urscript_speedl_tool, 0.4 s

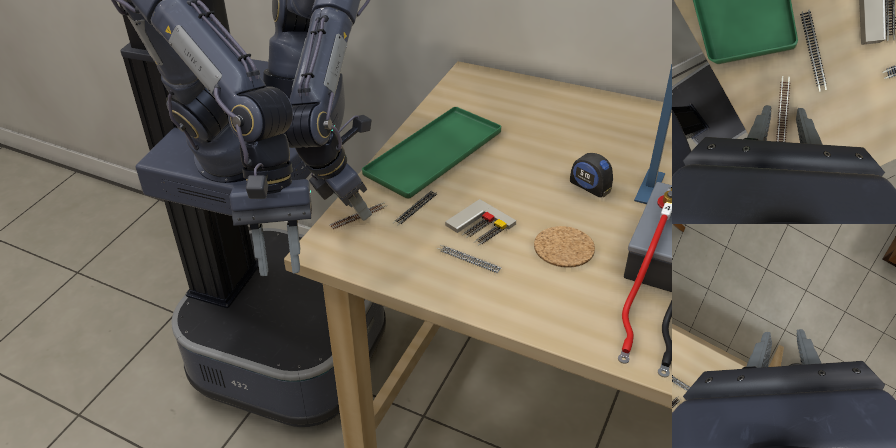R -149 789 846, 2 93 -38, -100 0 -4, 36. L -36 909 1119, 33 93 18, 47 0 -88, 36. Camera 1714, -5 65 76, 100 8 0

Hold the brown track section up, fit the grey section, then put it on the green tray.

speedl(in_tool([0.000, 0.000, 0.000, 0.00, 0.00, 0.00]), a=5) # right
rq_move(172) # right
speedl(in_tool([-0.011, -0.002, 0.006, 0.00, 0.00, 0.00]), a=5) # left
rq_move(194) # left
